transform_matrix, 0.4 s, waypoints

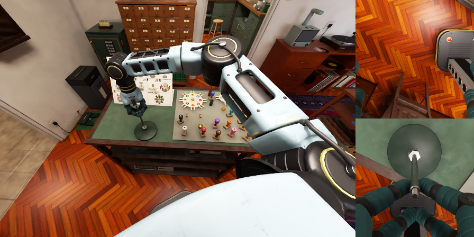R 528 -23 200, 0 -1 -100, -1 -100 1, 3, tips 18 -9 131, 19 10 131, -19 6 130, -19 -4 131. L 292 451 398, 0 0 -100, 0 -100 0, 112, tips 19 66 131, 19 -66 131, -19 -66 131, -19 66 131. Base. Head -26 52. Camera 119 -31 622, 55 -27 -79, -44 -90 0
right matrix: 1.000 -0.006 0.001 0.528 -0.006 -1.000 -0.005 -0.023 0.001 0.005 -1.000 0.200; gripper: 0.003; thumb: 0.018 -0.009 0.131; index: 0.019 0.010 0.131; middle: -0.019 0.006 0.130; ring: -0.019 -0.004 0.131
left matrix: 1.000 -0.002 -0.004 0.292 -0.002 -1.000 0.002 0.451 -0.004 -0.002 -1.000 0.398; gripper: 0.112; thumb: 0.019 0.066 0.131; index: 0.019 -0.066 0.131; middle: -0.019 -0.066 0.131; ring: -0.019 0.066 0.131
base: 0.000 0.000 0.000
head: -0.451 0.916

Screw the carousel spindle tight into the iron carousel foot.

right matrix: 0.966 -0.259 0.002 0.529 -0.259 -0.966 0.001 -0.018 0.001 -0.001 -1.000 0.200; gripper: 0.007; thumb: 0.018 -0.013 0.131; index: 0.019 0.014 0.131; middle: -0.019 0.009 0.130; ring: -0.019 -0.007 0.131
left matrix: 1.000 -0.002 -0.005 0.292 -0.002 -1.000 0.002 0.451 -0.005 -0.002 -1.000 0.398
head: -0.450 0.915
